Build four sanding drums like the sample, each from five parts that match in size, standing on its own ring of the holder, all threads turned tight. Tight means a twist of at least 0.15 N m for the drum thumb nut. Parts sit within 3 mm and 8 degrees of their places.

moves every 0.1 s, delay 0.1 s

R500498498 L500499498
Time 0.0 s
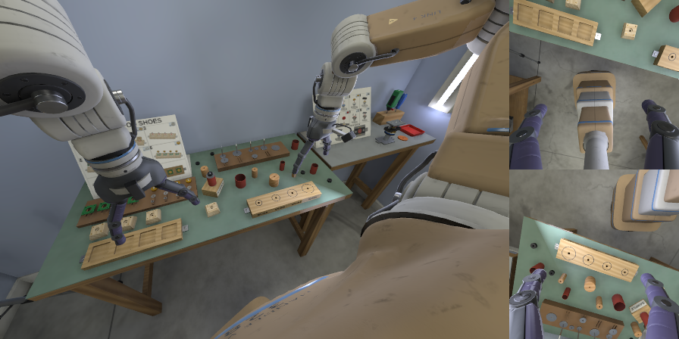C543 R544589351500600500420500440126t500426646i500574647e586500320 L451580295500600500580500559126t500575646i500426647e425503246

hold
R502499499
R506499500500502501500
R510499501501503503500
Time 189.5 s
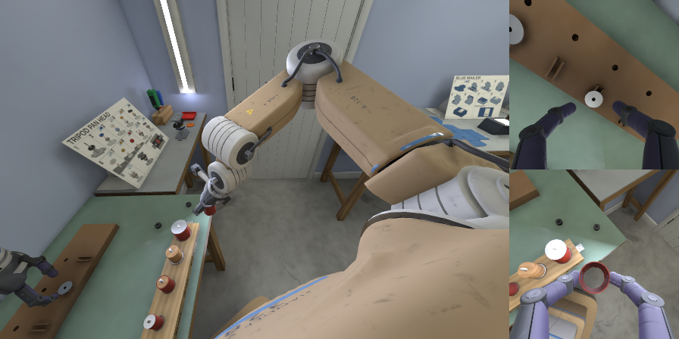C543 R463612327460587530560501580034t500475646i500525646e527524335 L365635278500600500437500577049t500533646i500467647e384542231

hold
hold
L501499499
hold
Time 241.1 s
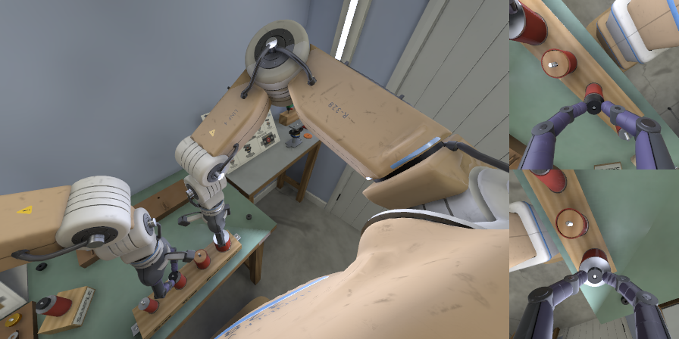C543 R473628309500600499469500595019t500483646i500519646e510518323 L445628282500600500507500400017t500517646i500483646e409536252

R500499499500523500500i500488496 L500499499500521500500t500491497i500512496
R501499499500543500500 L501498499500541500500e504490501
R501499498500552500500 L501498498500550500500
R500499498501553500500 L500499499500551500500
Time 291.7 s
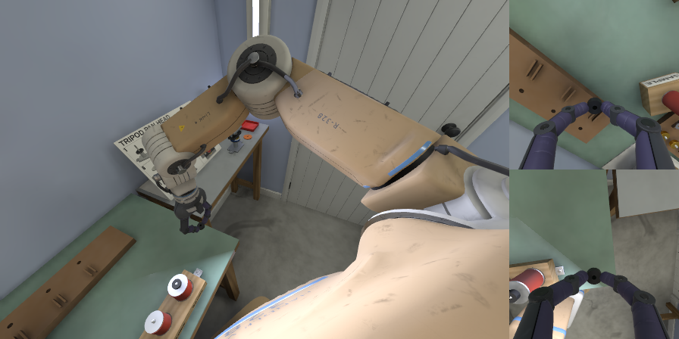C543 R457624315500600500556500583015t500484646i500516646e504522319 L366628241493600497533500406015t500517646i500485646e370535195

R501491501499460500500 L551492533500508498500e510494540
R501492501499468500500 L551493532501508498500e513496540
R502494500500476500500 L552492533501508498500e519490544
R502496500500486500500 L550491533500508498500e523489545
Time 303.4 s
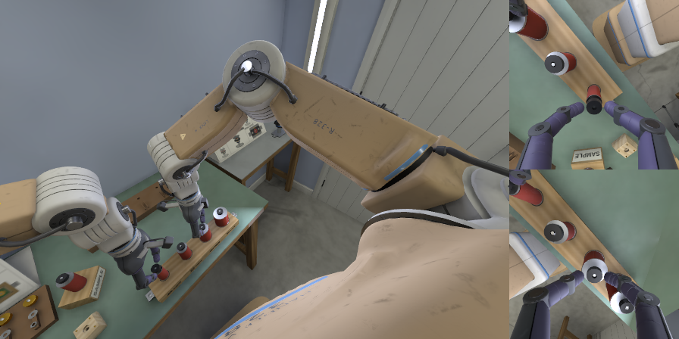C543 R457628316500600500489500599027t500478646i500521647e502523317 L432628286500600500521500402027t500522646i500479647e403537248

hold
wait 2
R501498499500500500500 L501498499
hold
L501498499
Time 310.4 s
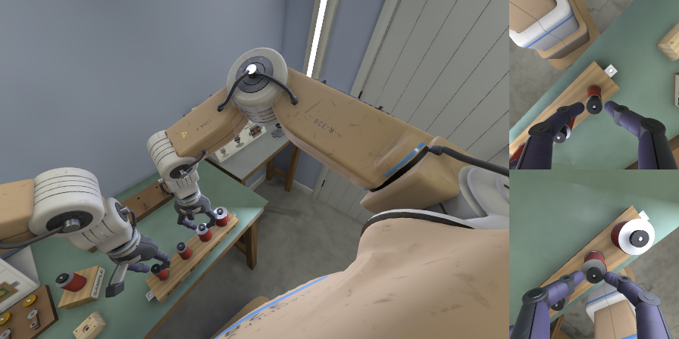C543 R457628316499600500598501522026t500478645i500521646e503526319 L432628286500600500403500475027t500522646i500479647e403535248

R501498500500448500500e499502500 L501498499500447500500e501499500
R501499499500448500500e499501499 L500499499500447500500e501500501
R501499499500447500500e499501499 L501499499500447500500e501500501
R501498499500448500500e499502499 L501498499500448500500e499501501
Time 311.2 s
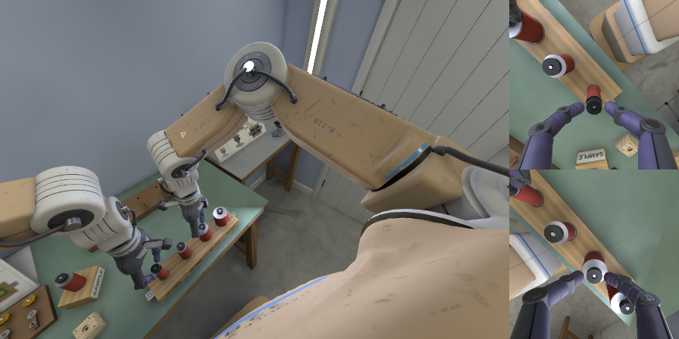C543 R457627316500600499489501599026t500478645i500521646e503524318 L432627286500600499515499401027t500522646i500479647e403535248

L501499499501498500500
hold
hold
Rt500504500i500496500 Lt500495500i500505500
hold
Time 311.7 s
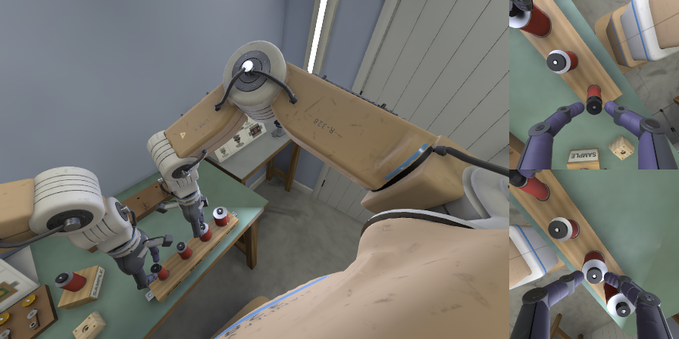C543 R457628316500600499480501598026t500478645i500521646e502524318 L432627286500600500526500403027t500522646i500479647e403536248

Ri500496500 Li500505500
Rt500504500i500496500 Lt500495500i500506500
Ri500501500 Lt500499500i500502499
Rt500501500i500496499 Lt500496499i500506498
Rt500504498i500491496 Lt500494497i500511495
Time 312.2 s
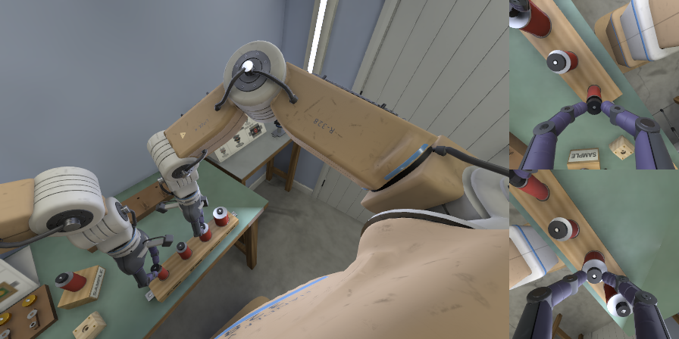C543 R457628316500600499480501598019t500482646i500518647e502524318 L432627286500600500526500403017t500517646i500483647e403536248

Rt500507497i500485495 Lt500491496i500513494
R501498499500503500500i500487495 L501498499500504500500i500513495
R501498499500521500500t500508497i500488496 L501498498500522500500t500491497
R501499499500541501500 L501499498500542500500e503491501
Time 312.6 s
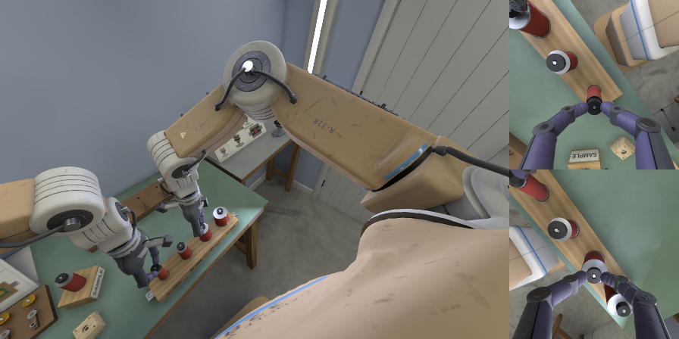C543 R457627316500600499482501598017t500483645i500516646e502524318 L432627286500600500523500403015t500517646i500485646e403535248

R501499499500550501500 L501499498500550500500
R501499499500552500500 L501498499500552500500i500513495
R501499499500552499500 L501499499499553500500e506489502
R501499499500552499500 L500499498500553500500
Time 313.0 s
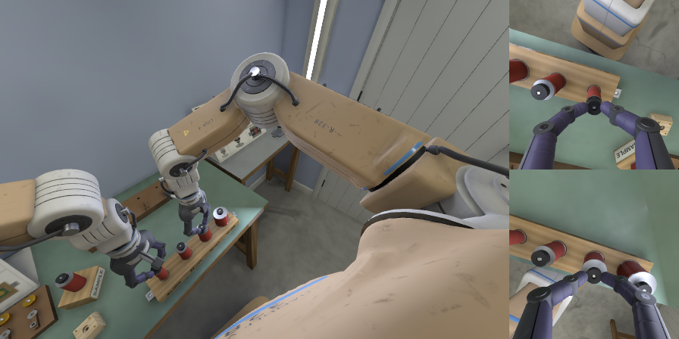C543 R457628316499600499549501587016t500483645i500516646e504528321 L432628286500600500455500411015t500516646i500485646e404532248

R501499499501552500500 L501499498500552500500
R501498499501552500500 L501499499500553500500e508489502
R501499499500552500500 L500498499500553500500
R501499499500553500500 L500498498500553500500
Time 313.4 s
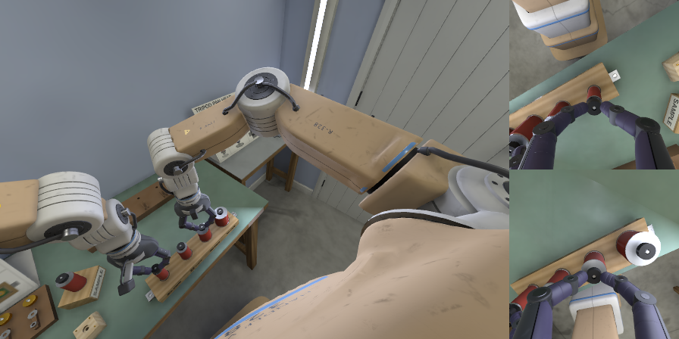C543 R457628316499600500593501536016t500483645i500516646e505533323 L432628286500600500408500460015t500516646i500485646e407526249

R501499499500551500500e499505500 L501499499500551500500
R501499499500551500500e497499497 L501499499500552500500e506496502
R501499499501551499500 L500499499500552500500
R501499499500553499500e497502497 L500499498500554500500e500501500
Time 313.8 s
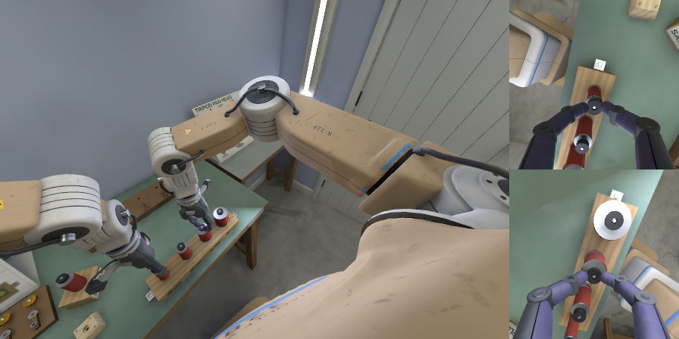C543 R457628316499600500587501451016t500483645i500516646e505536324 L432628286500600500412500547015t500517646i500485646e409523249

R501499499500553500500e498498498 L500499499500553500500e497504500
R501499499500552500500 L501499499500552500500
R501499499500552500500e498501498 L500499499500553500500e499502500
R502499499500553500500e498500497 L501499499500553500500
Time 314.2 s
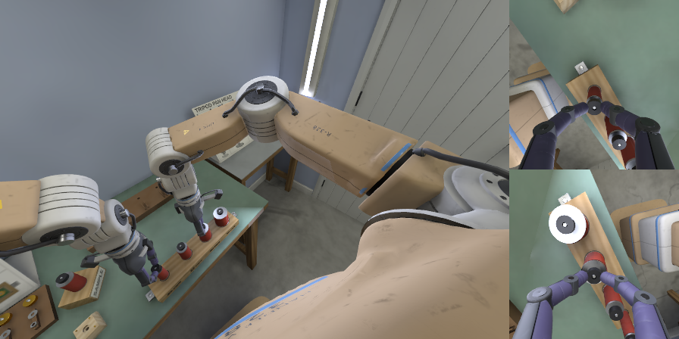C543 R457628316500600501526500404016t500483645i500516646e505537323 L432628286500600500472500596015t500517646i500485646e410522249

R501498499500552500500e498500498 L501499499500553500500e499502500
R501499499500552500500e499500499 L501499499500553500500e498504500
R501499499500552500500 L501499499500552500500e499502500
R502499499500553500500e499501499 L500499499500553500500e500503501
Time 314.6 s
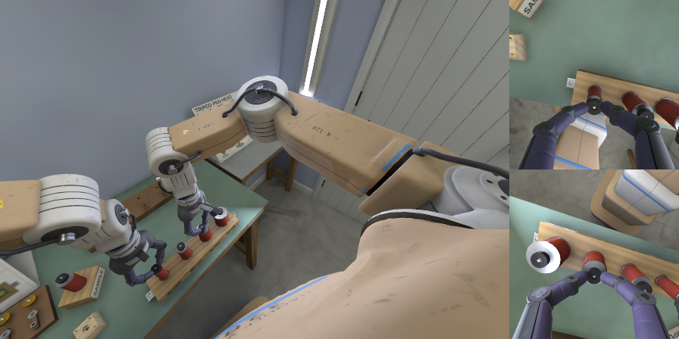C543 R457628316501600500450500413016t500484645i500516646e505536323 L432628286500600500549500587015t500517646i500485646e409523249

R502499499500552500500 L500499499500552500500
R501499499500552500500e499501499 L501499499500552500500e501501501
R502499499500553500500e499499499 L501499499500553500500e499503500
R501499499500548500500e499500500 L501499499500549500500e500502500
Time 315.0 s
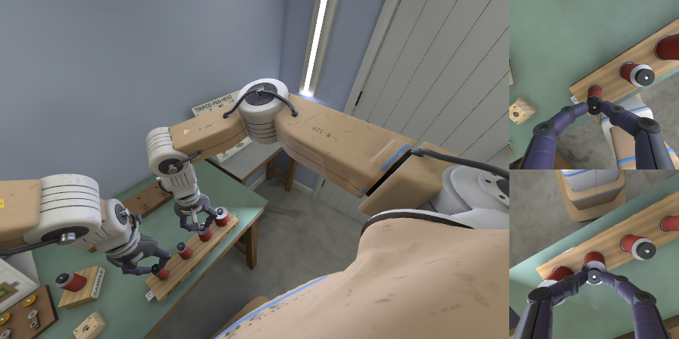C543 R457628316501600500403501476016t500484645i500516646e505536323 L432628286500600500597500525015t500517646i500485646e409523249

R501499499500530500500 L501499499500531500500
R502498499500510500500 L501499499500510500500
hold
hold
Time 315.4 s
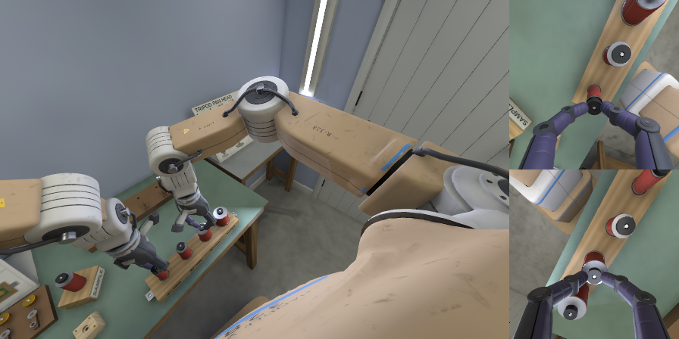C543 R457628316501600499402501522016t500484645i500516646e505536323 L432628286500600499598500478015t500517646i500485646e410522249

R501499499
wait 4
Rt500503499i500494498 Lt500495498i500506498
R501499499500496500500t500501500i500499500 L500499498500496500500t500501500i500501500
R501499499500478500500t500498500i500502500 L500499498500478500500t500502500i500498500
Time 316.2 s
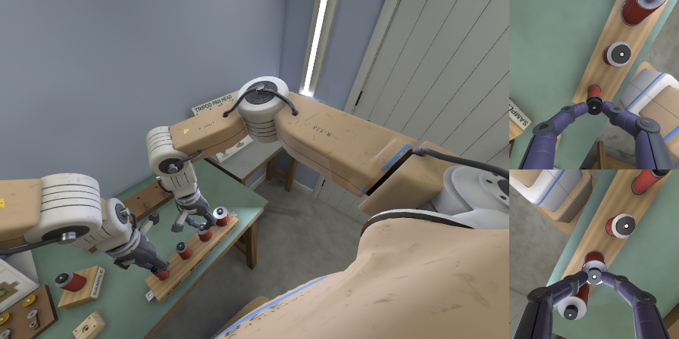C543 R457628316501600499402501521017t500484645i500517646e505536323 L432628286500600500598500479016t500517646i500484646e410522249

R501499499500459500500t500497500i500503500 L500500498500459500500t500504500i500496500
R501499499500450500500 L501500499501450500500
R501498499500449501500 L501499499500448501500
R501498499500448500500i500501500e497488495 L501498498500448500500t500501500i500498500
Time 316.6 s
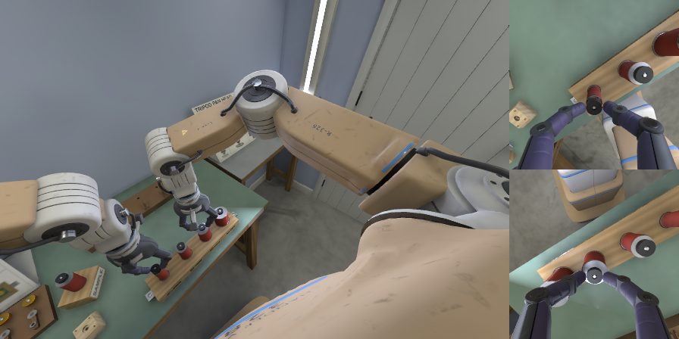C543 R457628316501600500408501461022t500481645i500520646e504534322 L432628286501600500592499539023t500521646i500481646e407526249

R501498500500448500500t500499500i500501500 L501498499500448500500t500501500
R501498498500448500500t500498500i500501500 L500499499500447500500
R501499498500449500500t500498501i500501500 L501500499500448500500i500499500
R501499499500447500500i500501500 L501499499500447501500
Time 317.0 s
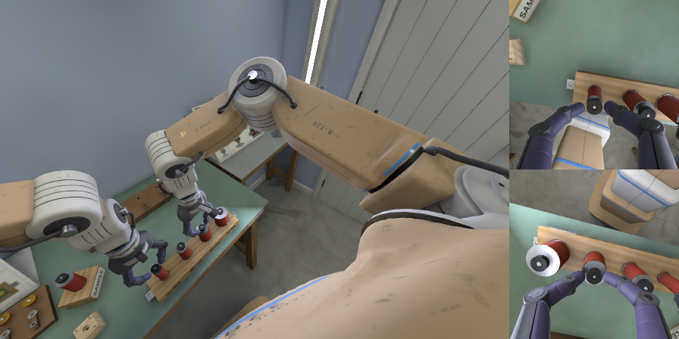C543 R457628316501600500463501407025t500479645i500521646e503529320 L432628286501600500536500593026t500522646i500479646e404531248

R501498499500448500500e499500499 L501498499500448501500
R501498499500448500500 L501499499500447500500e499506500
R501499499500449500500e499500499 L501499499500448500500e501501501
R501498499500448500500e500502500 L501499499500448500500e501501502
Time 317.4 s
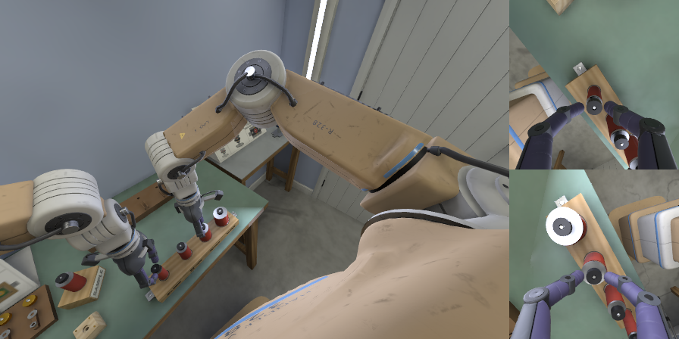C543 R457628316501600501540500408026t500478646i500521646e503526319 L432628286500600500459500591026t500522646i500479646e402535248

R501499499500448500500 L501499499500447500500e502499501
R501499499500449500500e499500499 L501499499500448500500
R501498499500447500500e500504502 L501498498500447501500e500501500
R501498499500448500500e501504502 L501499499500448501500e501501502
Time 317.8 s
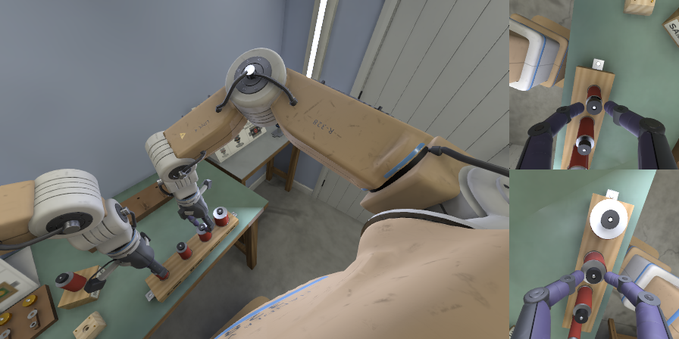C543 R457628316500600501593500464027t500478646i500521646e503526319 L432628286500600500406500533026t500522646i500479646e402535248

R501499499500449500500 L501499499500449500500e502499501
R501499499500448500500e500500500 L501498499500447500500e501498501
R501498499500449500500e501504502 L501498499500448500500e502500502
R501499500500449500500 L501499499500448500500e502499501
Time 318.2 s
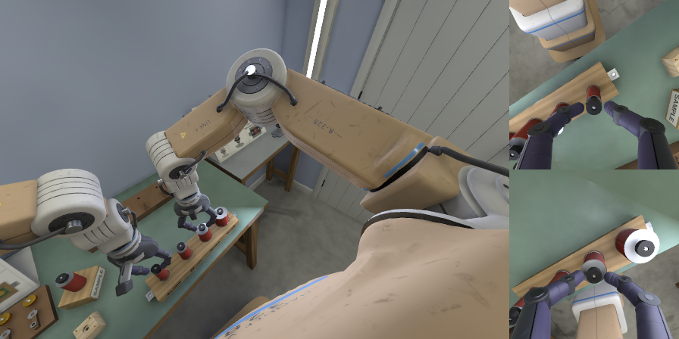C543 R457628316500600501591500541027t500478646i500521646e503526319 L432628286499600500410499456026t500522646i500479646e403535248

R501499499500449500500e500501500 L501499499501448500500
R501498499500448500500e501504502 L500498499501448500500e500502500
R501498499500448500500 L500499498500448500500e500499500
R501499499500448500500 L501499499500447500500
